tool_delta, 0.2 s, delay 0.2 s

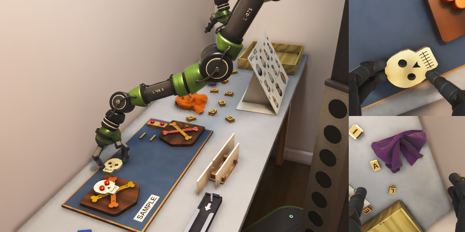R 199 576 1812, -20 95 23, -63 -31 71, 126, tips 0 -75 146, 12 74 147, -12 74 147. L -261 788 1056, 1 100 0, -85 1 -52, 60, tips 0 38 145, 12 -40 146, -12 -38 146. Base. Camera 815, -2 50 87, 100 4 0

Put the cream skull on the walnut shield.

R501500500500500500500 L500495476500500500485t500492499i500509499m500509499 B500500500
